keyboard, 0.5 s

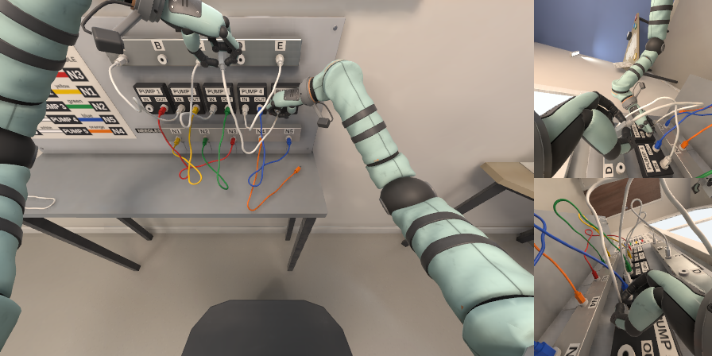R 29 292 493, -20 85 48, -96 -26 6, 0, tips 15 30 90, 16 45 92, 5 36 55. L -80 119 373, 15 87 47, -98 17 0, 4, tips 14 -27 90, 15 -49 93, 6 -38 53. Base. Head 0 43. Camera 1367, 0 77 64, 100 0 0

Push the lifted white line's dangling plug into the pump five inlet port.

R> w4 thumb 1 7 -6 index 1 -7 -7 middle 0 1 0 L> x4
